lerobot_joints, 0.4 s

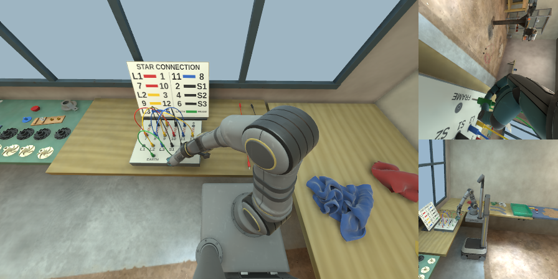R joints -33 12 6 137 -83 -41 -22, 288 330 81, 51 50 -70, -75 66 -6, 2, tips 13 26 91, 16 44 93, 5 38 53. Torso joints 525. Base. Head 0 57. Camera 9 159 663, 54 0 -84, 0 -100 0
{"j1.pos": -32.6, "j2.pos": 11.6, "j3.pos": 5.7, "j4.pos": 136.8, "j5.pos": -83.5, "j6.pos": -40.6, "j7.pos": -22.4, "grip.pos": 3, "thumb_x.pos": 13.4, "thumb_y.pos": 26.0, "thumb_z.pos": 90.8, "index_x.pos": 16.0, "index_y.pos": 44.5, "index_z.pos": 92.6, "middle_x.pos": 5.4, "middle_y.pos": 37.5, "middle_z.pos": 52.6, "t1.pos": 524.9, "forward.pos": 0.0, "left.pos": 0.0, "turn_left.pos": 0.0, "pan.pos": -0.1, "tilt.pos": 57.3}

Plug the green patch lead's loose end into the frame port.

{"j1.pos": -28.7, "j2.pos": 18.3, "j3.pos": 2.5, "j4.pos": 130.2, "j5.pos": -93.2, "j6.pos": -48.8, "j7.pos": -18.5, "grip.pos": 0, "thumb_x.pos": 15.6, "thumb_y.pos": 41.1, "thumb_z.pos": 83.5, "index_x.pos": 18.7, "index_y.pos": 30.2, "index_z.pos": 82.3, "middle_x.pos": 5.4, "middle_y.pos": 37.5, "middle_z.pos": 52.5, "t1.pos": 524.9, "forward.pos": 0.0, "left.pos": -0.1, "turn_left.pos": 0.0, "pan.pos": -0.2, "tilt.pos": 57.2}
